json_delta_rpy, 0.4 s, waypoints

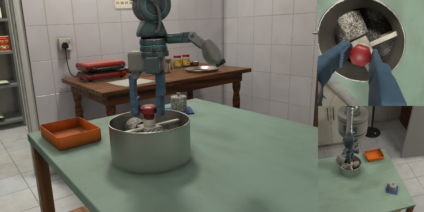R 685 93 898, 1 0 -100, 96 -28 1, 42. Camera 577 -661 1101, 14 96 -24, 99 -16 -5

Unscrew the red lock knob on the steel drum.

{"arm": {"position": {"x": -3.7, "y": 18.1, "z": -0.3}, "rotation": {"roll": -0.4, "pitch": 0.2, "yaw": 50.7}, "grip": 0.28}}
